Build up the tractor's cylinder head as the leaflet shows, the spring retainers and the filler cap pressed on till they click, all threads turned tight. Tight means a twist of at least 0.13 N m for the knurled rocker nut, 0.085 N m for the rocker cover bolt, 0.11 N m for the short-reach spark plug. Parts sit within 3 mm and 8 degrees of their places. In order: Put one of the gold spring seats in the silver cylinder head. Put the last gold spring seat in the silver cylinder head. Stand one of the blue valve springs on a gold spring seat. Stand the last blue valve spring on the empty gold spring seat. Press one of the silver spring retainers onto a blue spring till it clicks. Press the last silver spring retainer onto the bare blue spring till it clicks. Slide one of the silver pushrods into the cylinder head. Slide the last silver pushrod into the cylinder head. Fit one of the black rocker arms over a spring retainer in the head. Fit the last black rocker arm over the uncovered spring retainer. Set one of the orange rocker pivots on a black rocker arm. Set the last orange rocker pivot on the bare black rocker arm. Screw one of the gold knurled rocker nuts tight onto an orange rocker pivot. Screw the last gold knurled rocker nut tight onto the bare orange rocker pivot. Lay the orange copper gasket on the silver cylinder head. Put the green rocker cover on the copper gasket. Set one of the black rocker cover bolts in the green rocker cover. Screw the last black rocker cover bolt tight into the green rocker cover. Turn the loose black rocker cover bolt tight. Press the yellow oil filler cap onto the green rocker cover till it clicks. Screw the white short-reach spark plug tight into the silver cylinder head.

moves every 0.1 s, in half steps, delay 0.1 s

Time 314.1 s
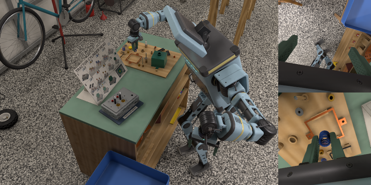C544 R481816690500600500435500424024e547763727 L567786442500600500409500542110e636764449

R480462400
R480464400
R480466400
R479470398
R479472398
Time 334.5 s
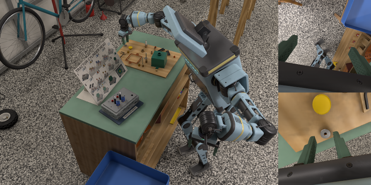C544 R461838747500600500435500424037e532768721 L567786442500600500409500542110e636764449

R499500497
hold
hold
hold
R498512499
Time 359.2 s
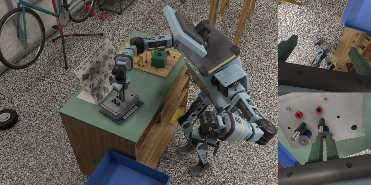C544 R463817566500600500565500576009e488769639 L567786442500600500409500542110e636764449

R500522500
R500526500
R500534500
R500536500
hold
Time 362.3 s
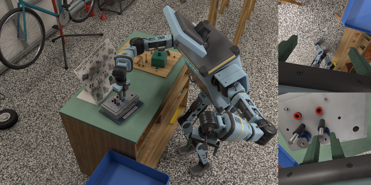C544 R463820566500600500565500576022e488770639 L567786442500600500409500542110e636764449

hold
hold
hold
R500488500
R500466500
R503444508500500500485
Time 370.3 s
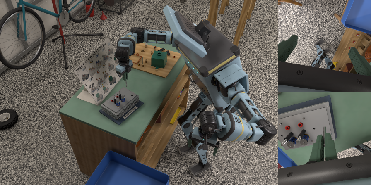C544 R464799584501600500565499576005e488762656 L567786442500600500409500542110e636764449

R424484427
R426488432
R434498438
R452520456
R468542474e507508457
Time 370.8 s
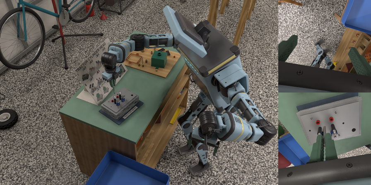C544 R447799567501600500565499576005e490759630 L567786441500600500409500542110e636764449

R483552490
R494542499
R499524502
hold
hold
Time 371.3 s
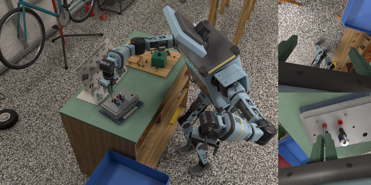C544 R445807566500600500565500576005e490762628 L567786442500600500409500542110e636764449

R500504500
R500508500
R500514500
R500518500
R500514500
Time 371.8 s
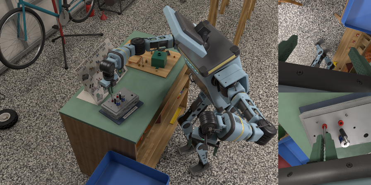C544 R445810566500600500565500576005e490764629 L567786442500600500409500542110e636764449

hold
hold
R500520500
R500542500
R500554500
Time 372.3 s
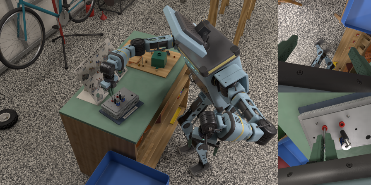C544 R445815566500600500565500576005e490766629 L567786442500600500409500542110e636764449

R500550500
R500538500
R500524500
R500512500
hold
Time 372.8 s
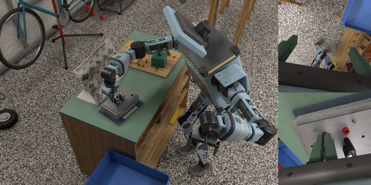C544 R445824566500600500565500576005e490771629 L567786442500600500409500542110e636764449

hold
R500502500500500500510
hold
hold
hold
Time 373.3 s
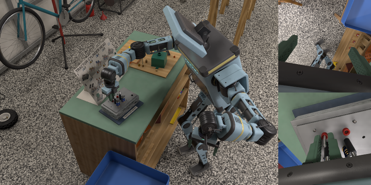C544 R445824566500600500565500576015e490771629 L567786442500600500409500542110e636764449

R500486500
R500464500
R500450500500500500503e499468497
R500450500
R506464511
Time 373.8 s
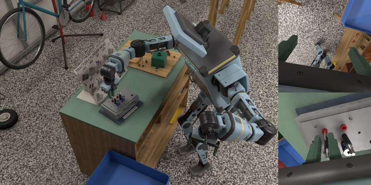C544 R445816566500600500565500576019e490768629 L567786442500600500409500542110e636764449

R515482529
R524496553
R534500578
R542500595
R546500601e504504619
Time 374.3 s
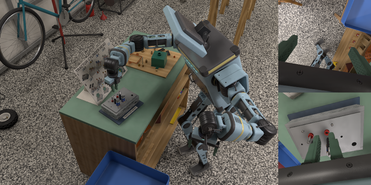C544 R453813582499600500565501576018e488767650 L567786442500600500409500542110e636764449

R547500602e513500614
R548500600
R546498601
R546502601
R547500602
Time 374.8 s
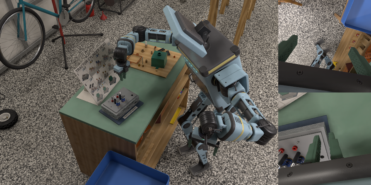C544 R464813606499600500565501576018e492768674 L567786442500600500409500542110e636764449

R547500602
R546500601
R546500601
R546500599
R546500601
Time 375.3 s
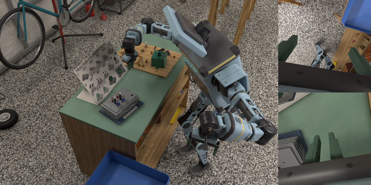C544 R477813633499600500565501576018e507768701 L567786442500600500409500542110e636764449

R547498602
R548498600
R547500602
R546500601
R542504590
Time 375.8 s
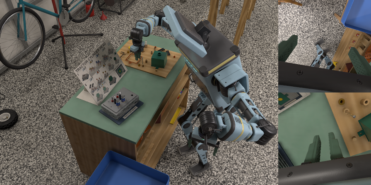C544 R491812663500600500565500576018e538764724 L567786442500600500409500542110e636764449

R535510576e587494532
R524520553
R511530529
R504530511
hold
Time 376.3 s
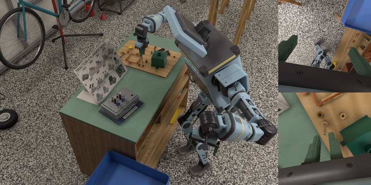C544 R496818675500600500565500576018e552762729 L567786442500600500409500542110e637764449

hold
hold
R500514500
R500526500
R500532500
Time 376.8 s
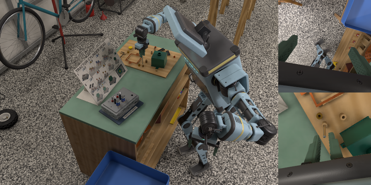C544 R496821675500600500565500576018e552762729 L567786442500600500409500542110e636764449

R500532500
R500532500
R500526500
R500514500
R500504500
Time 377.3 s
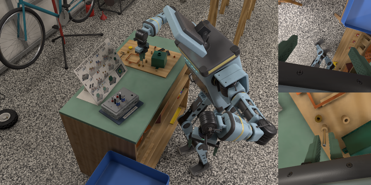C544 R496828675500600500565500576018e552762728 L567786442500600500409500542110e636764449

R500500500
R500500500500500500482
hold
hold
hold
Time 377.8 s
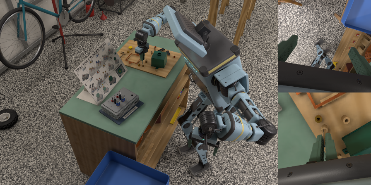C544 R496828675500600500565500576006e552762728 L567786442500600500409500542110e636764449

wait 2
R500476500
R500454500
R501448498
R500452496
R493466481
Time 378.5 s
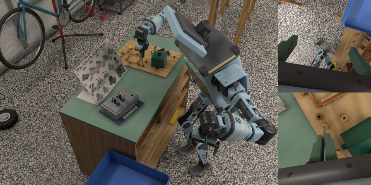C544 R496819675500600500565500576005e552762728 L567786442500600500409500542110e636764449

R483482461
R470488437
R464486417
R459484404
R458484401
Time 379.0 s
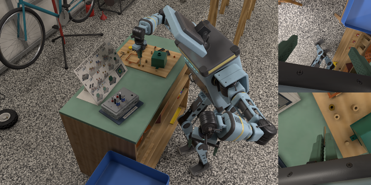C544 R491814663500600500565500576005e538764724 L567786442500600500409500542110e636764449

R457482398e397508432
R457482398
R456482400
R458484401
R458482401
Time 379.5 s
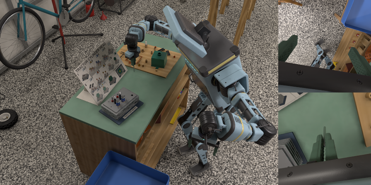C544 R479810636500600500565500576005e511766705 L567786442500600500409500542110e636764449

R456482400
R456482400
R456484400e453486403
R458484401
R458482401
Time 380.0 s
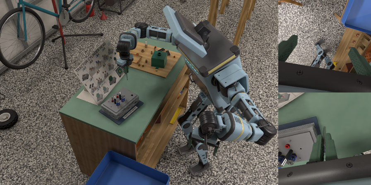C544 R466805606500600500565500576005e492764674 L567786442500600500409500542110e636764449

R458484401
R456482400
R461484409
R468488423
R475504449
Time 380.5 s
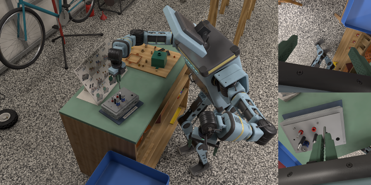C544 R457801582501600500565499576005e488762651 L567786441500600500409500542110e636764449

R486522474
R493536490
R496536498e499512502
R499524502
hold
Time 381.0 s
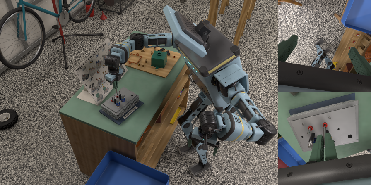C544 R453806575500600500565500576005e488763643 L567786442500600500409500542110e636764449

hold
R500500500
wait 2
R501504498
R503510499
R503516499
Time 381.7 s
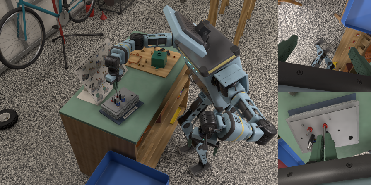C544 R453808575500600500565500576005e488764643 L567786442500600500409500542110e636764449

R500518500
R500512500
hold
R500500500
hold
R500504500
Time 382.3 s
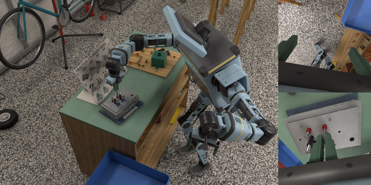C544 R453811575500600500565500576005e488765643 L567786442500600500409500542110e636764449

R500522500
R500542500
R500552500
R500548500
R500538500
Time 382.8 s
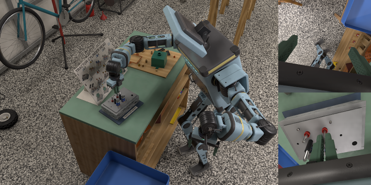C544 R453818575500600500565500576005e488769644 L567786442500600500409500542110e636764449

R499524502
R500512500
R500504500
hold
hold
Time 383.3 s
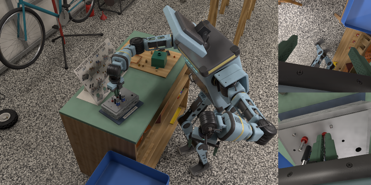C544 R453824575500600500565500576005e488772644 L567786442500600500409500542110e636764449

R500502500500500500510
hold
hold
hold
R500490500
R500476500
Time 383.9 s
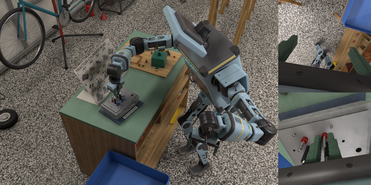C544 R453824575500600500565500576015e488772644 L567786442500600500409500542110e636764449

R500456500e498472499
R500438500e498462499
R500428500
R501428498
R501438498
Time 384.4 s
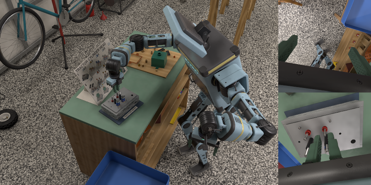C544 R453812575500600500565500576015e488766644 L567786442500600500409500542110e636764449

R500456500
R500474500
hold
hold
hold
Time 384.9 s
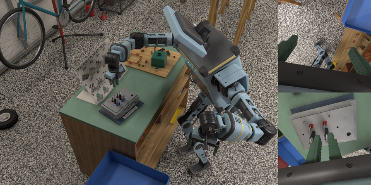C544 R453801575500600500565500576015e488761642 L567786442500600500409500542110e636764449

hold
B500500499
B503504494
B507509485
B513516473
B518522463
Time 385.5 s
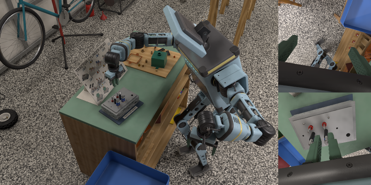C544 R452801577500600500567500574015e489761643 L562786440500600500411500545110e629764443

B523527455
B526530449
B528532444
B529533443
B529533443
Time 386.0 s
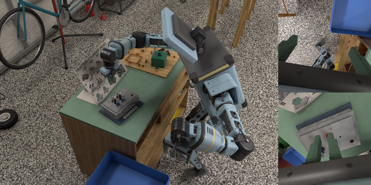C544 R444801586500600500580500561015e492761645 L527786432500600500420500560110e591764422

B527531446
B524528451
B521524458
B516519467
B510513478
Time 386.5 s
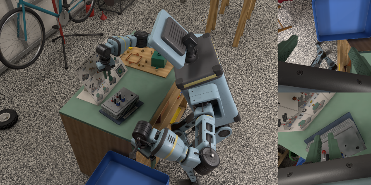C544 R438801597500600500589500546015e495761647 L494786430500600500432500573110e560764411

B505506490
hold
hold
hold
hold
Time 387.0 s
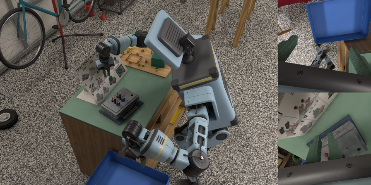C544 R437801600500600500590500543015e496761647 L486786431500600500435500576110e552764409

hold
hold
hold
R507490508500496500518
R517482521500492500500
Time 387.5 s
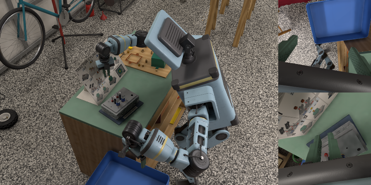C544 R437801600500600500590500543015e496761647 L486786431500600500435500576110e552764409

R533490542500484500500
R550506563500476500500
R560516579500468500500
R566518586500466500500
R568518587501466498500e567510589
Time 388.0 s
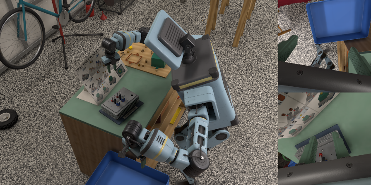C544 R447801612499600500581501558033e504763662 L486786431500600500435500576110e552764409

R568518585501464498500
R568516585498464499500
R569518588498466499500
R568518587501466498500
R568516587501464498500
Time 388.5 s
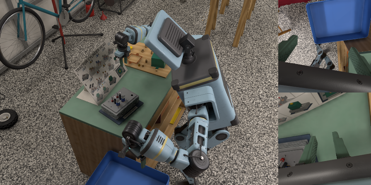C544 R467806638499600499556501583033e529767687 L486786431500600500435500576110e552764409

R568516587501464498500
R568516587500466500500
R568518585500466500500
R568518585501466498500
R568518585501466498500
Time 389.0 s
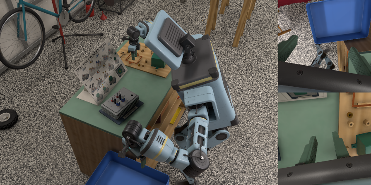C544 R485811661499600500526501596033e555767699 L486786431500600500435500576110e552764409

R568518587500464500500
R568516587500464500500
R569516588500464500500
R568516587500464500500
R568518587501466498500e585494493
